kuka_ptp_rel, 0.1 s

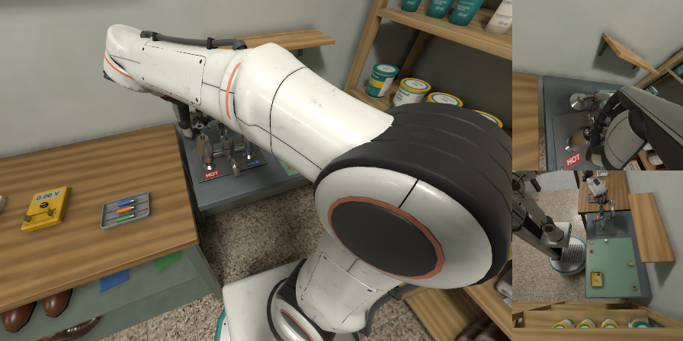R joints -30 -5 102 -63 86 55, 545 138 1024, 2 -2 -100, 76 -65 3, 11, tips 25 43 155, 25 85 157, 9 64 90, -14 61 80, -31 59 73. Torso joints 352. Base. Head -17 49. Camera 16 134 1416, 63 -20 -75, -30 -96 0

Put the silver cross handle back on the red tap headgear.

GRIP(0.0)
